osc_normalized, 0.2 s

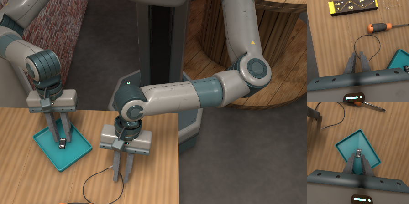R 668 -155 872, 25 7 -97, 26 -96 0, 26. L 750 60 871, 34 -7 -94, 12 -99 12, 18. Camera 1072 230 1696, -58 -14 -80, -23 97 0

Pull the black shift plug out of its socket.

[0.000, 0.000, 0.000, 0.000, 0.000, 0.000, 0.59, 0.000, 0.000, 0.000, 0.000, 0.000, 0.000, 0.71]
